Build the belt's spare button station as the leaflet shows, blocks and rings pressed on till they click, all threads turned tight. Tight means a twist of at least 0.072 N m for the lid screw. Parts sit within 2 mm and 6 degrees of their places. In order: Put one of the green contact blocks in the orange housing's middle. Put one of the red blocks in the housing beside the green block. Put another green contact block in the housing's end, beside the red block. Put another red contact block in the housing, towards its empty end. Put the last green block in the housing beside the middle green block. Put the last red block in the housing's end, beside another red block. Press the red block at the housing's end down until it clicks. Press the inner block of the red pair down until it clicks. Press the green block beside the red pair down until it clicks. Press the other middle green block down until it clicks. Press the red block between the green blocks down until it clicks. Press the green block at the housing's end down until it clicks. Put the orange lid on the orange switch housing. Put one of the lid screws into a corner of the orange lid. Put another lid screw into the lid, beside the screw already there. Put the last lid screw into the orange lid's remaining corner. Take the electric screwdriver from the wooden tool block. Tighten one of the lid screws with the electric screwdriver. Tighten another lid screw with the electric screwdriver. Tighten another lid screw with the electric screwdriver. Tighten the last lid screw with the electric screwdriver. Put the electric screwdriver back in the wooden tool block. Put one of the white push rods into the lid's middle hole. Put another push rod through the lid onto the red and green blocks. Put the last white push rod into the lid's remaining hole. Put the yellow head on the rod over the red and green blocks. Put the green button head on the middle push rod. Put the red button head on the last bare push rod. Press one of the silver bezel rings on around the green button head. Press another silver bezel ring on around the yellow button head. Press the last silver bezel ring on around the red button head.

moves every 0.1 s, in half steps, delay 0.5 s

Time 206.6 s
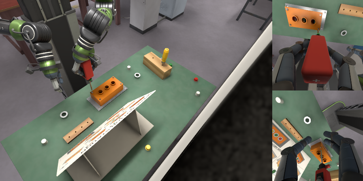C553 R420647368500600500464500593032t500475646i512524647m488524646e330587407 L453633383487598512437501422035t500526644i512473646m488474646e465609471

L629492604504456500500
L631496604504456500500
L633496604504454500500
L633498604504452500500
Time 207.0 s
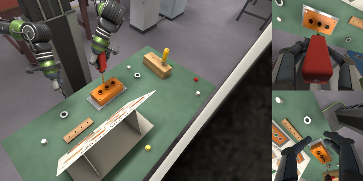C553 R420647368500600500464500593032t500475646i512524647m488524646e330587407 L474632400484598509458501409035t500526644i512473646m488474646e458608485

L633496604504446500500
L633496606504438500500
L633496610504424498500
L631498610502414496500
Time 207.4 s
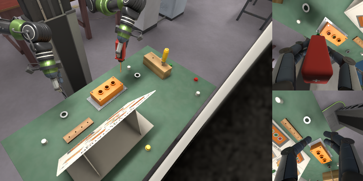C553 R420647368500600500464500593032t500475646i512524647m488524646e330587407 L493631416481598506480502402035t500526644i512473646m488474646e449607485

L618496603499412494500
L601496589499422492500
L563504557499450494500
L527512527
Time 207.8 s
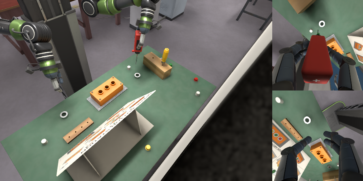C553 R420647368500600500464500593032t500475646i512524647m488524646e330587407 L516631433479598500514503401035t500526644i512473646m488474646e450608475

L505512506t500467486i500531487m500530488
L498506498502500498500
hold
hold
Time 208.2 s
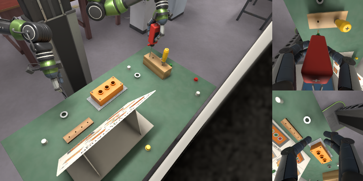C553 R420647368500600500464500593032t500475646i512524647m488524646e330587407 L535630450484598490559501419035t500526644i512474646m488474646e455608471

L500498502
hold
hold
hold
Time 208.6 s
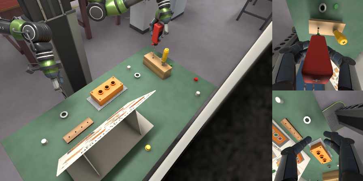C553 R420647368500600500464500593032t500475646i512524647m488524646e330587407 L537633451485598489563501422035t500526644i512474646m488474646e454608471

hold
hold
hold
L498498498
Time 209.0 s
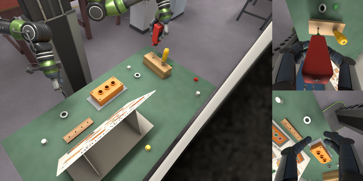C553 R420647368500600500464500593032t500475646i512524647m488524646e330587407 L537633452486598490563501422035t500526644i512474646m488474646e454608471

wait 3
L500508502
L502516504500498498500
L500522504
L500522502
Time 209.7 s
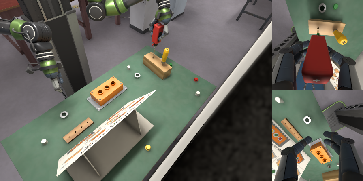C553 R420647368500600500464500593032t500475646i512524647m488524646e330587407 L537633451486598490563501422035t500526644i512474646m488474646e454608471

hold
hold
L500500500
hold
hold
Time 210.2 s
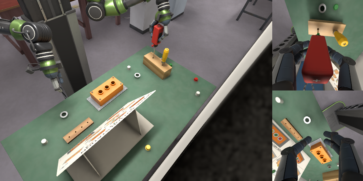C553 R420647368500600500464500593032t500475646i512524647m488524646e330587407 L537636452486598489564501423035t500526644i512474646m488474646e452608471

hold
L498512500
L498528500
L498550500
L500562500
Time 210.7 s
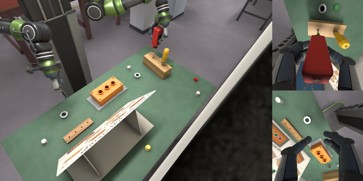C553 R420647368500600500464500593032t500475646i512524647m488524646e330587407 L538637452486599489564500423035t500526644i512474646m488474646e452608471

L498560500
L500548502
L500528502
hold
hold
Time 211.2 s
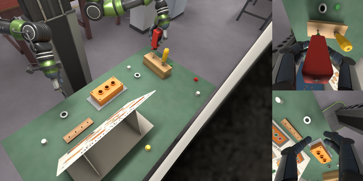C553 R420647368500600500464500593032t500475646i512524647m488524646e330587407 L537643452486598489564501423035t500526644i512474646m488474646e450608471

hold
L498498500t500474490i500524491m500523492
Lt500491498i500509498m500508498
Lt500501500i500499500m500499500
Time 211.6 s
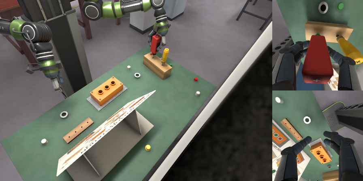C553 R420647368500600500464500593032t500475646i512524647m488524646e330587407 L538651452486598489564501423035t500526644i512474646m488474646e449608471

Lt500502500i500498500m500498500
L500498500t500502500i500497500m500497500
Lt500503500i500496500m500496500
Lt500509500i500492500m500492500
Lt500508500
hold
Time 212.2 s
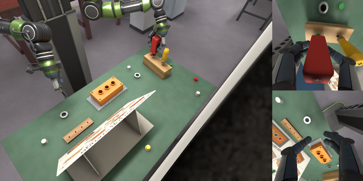C553 R420647368500600500464500593032t500475646i512524647m488524646e330587407 L537652452487599489564500423040t500529645i512471646m488472646e448607471

hold
L500498500
L500492500
L500476500
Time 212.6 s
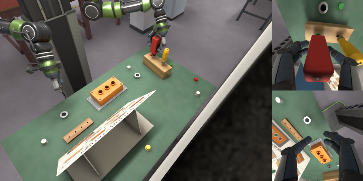C553 R420648368500600500464500593032t500475646i512524647m488524646e330587407 L538651452487599489564500423054t500537645i512465646m488465646e448607471

L498434500
L498392500
L500366502498500500500
L500368502t500496500i500504500m500504500
L496404496500504502500t500488500i500512500m500512500
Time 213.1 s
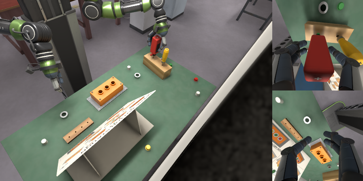C553 R420648368500600500464500593032t500475646i512524647m488524646e330587407 L538650452487599489564500423057t500538645i512464646m488464646e449608471

L486446487504514502500
L466492464512540501500t500496500i500503500m500503500
L439520441520568500500t500485496i500512497m500512497
L409540424526594499500t500497500i500503500m500502500
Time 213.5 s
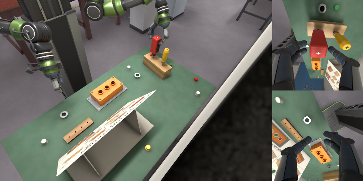C553 R420648368500600500464500593032t500475646i512524647m488524646e330587407 L538633452487599489564500423057t500538645i512464646m488464646e454608471

L388550422526610499500t500486496i500512497m500511497
L380560433520616500500t500504502i500498501m500498501
L377568450514614502500m500498501
L376576468507612505500i500495502
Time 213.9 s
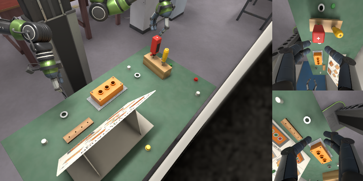C553 R420647368500600500464500593032t500475646i512524647m488524646e330587407 L533625447486599498547505412035t500526645i512474646m488474646e456609472

L373582482501612508500m500498501
L371586501497612508500
L371586519493612507500
L369582537489612507500
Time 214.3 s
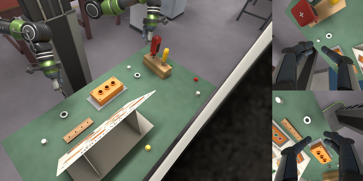C553 R420648368500600500464500593032t500475646i512524647m488524646e330587407 L516633436491598518492518402022t500520644i512480645m488480645e450607479

L369576551487612510500
L370570563487612512500
L373564571487610512500
L385556571489604511500
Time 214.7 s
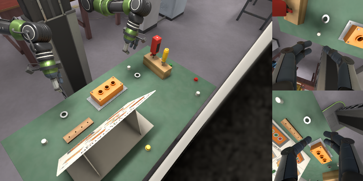C553 R420648368500600500464500593032t500475646i512524647m488524646e330587407 L495647433503597523432519429031t500524645i512476647m488476646e442604493

L397550568491598513500
L411548563496594515500
L420548561498594516500
L430546556500590516500
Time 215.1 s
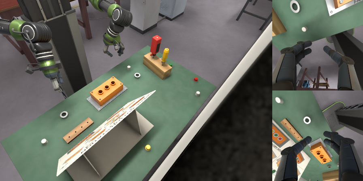C553 R420647368500600500464500593032t500475646i512524647m488524646e330587407 L469661443510599509401511494031t500524645i512476647m488476646e442595515

L452532542501568512500
L475518525501540508500
hold
L496502504500506502500
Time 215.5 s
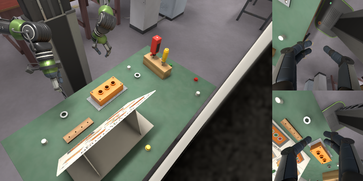C553 R420647368500600500464500593032t500475646i512524647m488524646e330587407 L454669453507600501410506544031t500524645i512476647m488476646e464590528

hold
hold
hold
hold
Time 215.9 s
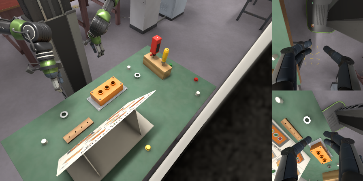C553 R420647368500600500464500593032t500475646i512524647m488524646e330587407 L447675460501600500433500574031t500524645i512476647m488476646e479590525

L500500498
B501501500
B507505497
B517512491
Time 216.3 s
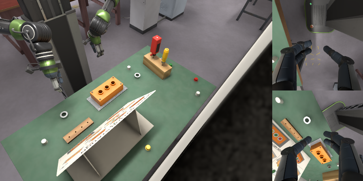C553 R420647368500600500464500593032t500475646i512524647m488524646e330587407 L446675460500600500434500575031t500524645i512476647m488476646e479590525

B529521485
B538528481
B545533478
B549535476
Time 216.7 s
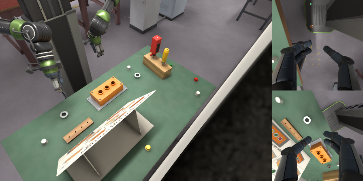C553 R421647368501600500464500593032t500475646i512524647m488524646e332587407 L448675460501600500434501575031t500524645i512476647m488476646e481591525

B550535475
B548533476
B542529479
B533524483
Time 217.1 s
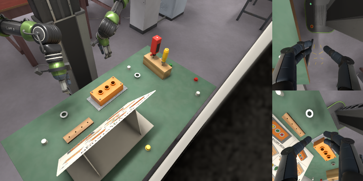C553 R435647365500600500469500595032t500475646i512524647m488524646e349588408 L466675455501600500438500579031t500524645i512476647m488476646e502591519

B523517488
B512509494
hold
hold
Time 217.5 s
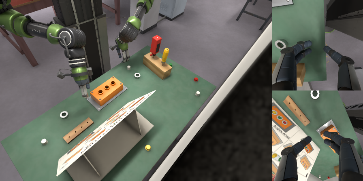C553 R457648359500600500476500597032t500475646i512524647m488524646e370587409 L495675446500600500444500583031t500524645i512476647m488476646e533591508

hold
hold
hold
hold
